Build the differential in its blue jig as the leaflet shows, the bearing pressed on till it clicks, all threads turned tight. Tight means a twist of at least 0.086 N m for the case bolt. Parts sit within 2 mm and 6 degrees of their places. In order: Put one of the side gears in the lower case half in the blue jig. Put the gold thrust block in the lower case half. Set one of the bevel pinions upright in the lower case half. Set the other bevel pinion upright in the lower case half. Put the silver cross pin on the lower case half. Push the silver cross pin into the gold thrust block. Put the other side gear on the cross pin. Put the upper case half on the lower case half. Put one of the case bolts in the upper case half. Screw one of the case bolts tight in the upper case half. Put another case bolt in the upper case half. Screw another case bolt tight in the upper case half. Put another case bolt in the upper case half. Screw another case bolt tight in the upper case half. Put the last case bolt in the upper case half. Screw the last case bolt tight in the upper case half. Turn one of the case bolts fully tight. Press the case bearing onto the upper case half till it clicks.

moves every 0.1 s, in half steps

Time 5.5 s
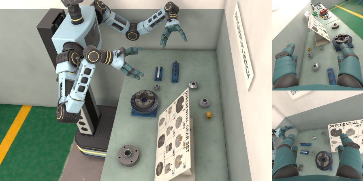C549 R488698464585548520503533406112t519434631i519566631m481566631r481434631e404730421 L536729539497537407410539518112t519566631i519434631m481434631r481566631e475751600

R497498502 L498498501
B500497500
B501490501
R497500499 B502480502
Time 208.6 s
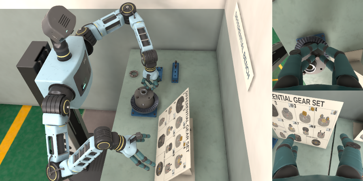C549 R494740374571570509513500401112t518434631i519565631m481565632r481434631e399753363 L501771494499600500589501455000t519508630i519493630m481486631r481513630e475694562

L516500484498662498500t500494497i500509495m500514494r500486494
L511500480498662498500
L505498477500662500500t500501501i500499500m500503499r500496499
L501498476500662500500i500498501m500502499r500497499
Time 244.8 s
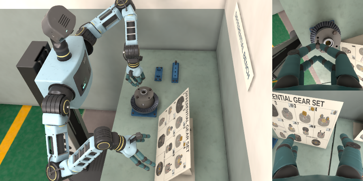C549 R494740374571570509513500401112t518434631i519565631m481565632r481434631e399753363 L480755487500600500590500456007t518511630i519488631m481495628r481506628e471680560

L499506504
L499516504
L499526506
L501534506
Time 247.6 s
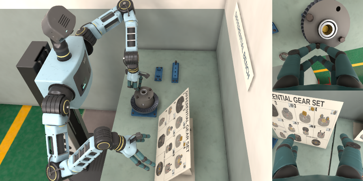C549 R494740374571570509513500401112t518434631i519565631m481565632r481434631e399753363 L479771494500600500451500413007t518512631i519489630m481495628r481506628e471689565

L515502520500660500500e492512515
L519502518500660500500e493506511
L522502513502660500500
L523502507502660500500
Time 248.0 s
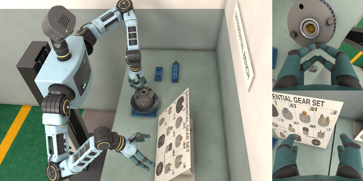C549 R493740374571570509513500401112t518434631i519565631m481565632r481434631e399753363 L482771496500600499402500481007t518512631i519489630m481495628r481506628e470690568

L522502501502660500500
L522502497502660500500e509506489
L521502491500660500500e510502485
L518502487500656500500
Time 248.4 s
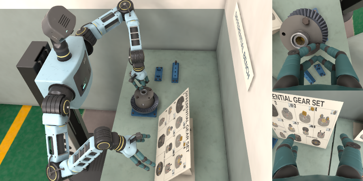C549 R494740374571570509513500401112t518434631i519565631m481565632r481434631e399753363 L486771495500600500422500562007t518512631i519489630m481495628r481506628e471691567

L513502488500632500500
L509502489500604498500
L503502492500582498500t500487495i500522489m500514493r500486493e510536497
L501500496500556498500t500494498i500510496m500506497r500494497e505550509
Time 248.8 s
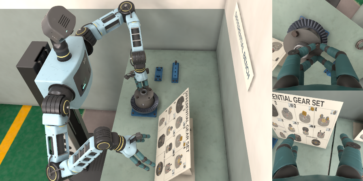C549 R493740374571570509513500401112t518434631i519565631m481565632r481434631e399753363 L487771493500600500469500595007t518512631i519489630m481495628r481506628e472693565

L502496502t500501500i500499500m500499500r500501500
L501496504t500503500i500497500m500497500r500503500
Lt500505500i500496500m500496500r500504500
Li500498499
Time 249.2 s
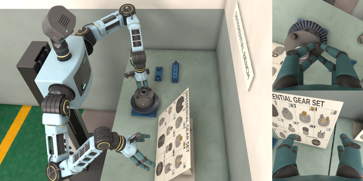C549 R494740374571570509513500401112t518434631i519565631m481565632r481434631e399753363 L487770493500600500477500597015t518515631i519484631m481491628r481509628e473698567

hold
hold
hold
L497494506502468500500
L493490511500432500500m500498501r500502501
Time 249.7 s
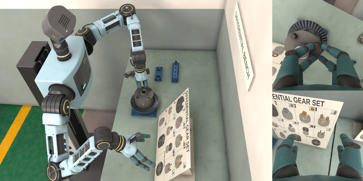C549 R494740374571570509513500401112t518434631i519565631m481565632r481434631e399753363 L487770493500600500475500597017t518517631i519484630m481490628r481510628e473698567

L490490517500392500500i500499501m500495502r500505502e490492513
L484494518500366500500m500494502r500506502e488494518
L480496519500352500500m500495502r500505502e489494512
L476498513500344500500m500496501r500504501e490496515
